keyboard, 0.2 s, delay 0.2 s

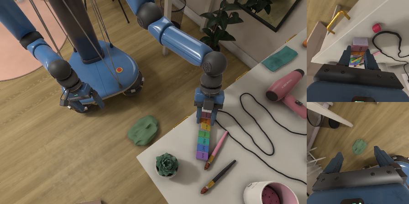R -298 773 345, 27 92 -28, -96 27 -4, 94. L 182 662 237, 2 86 -51, 97 -14 -20, 40. Camera 1395, -2 90 43, 100 2 0

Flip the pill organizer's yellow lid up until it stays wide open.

L> a2 w1 e6 x3
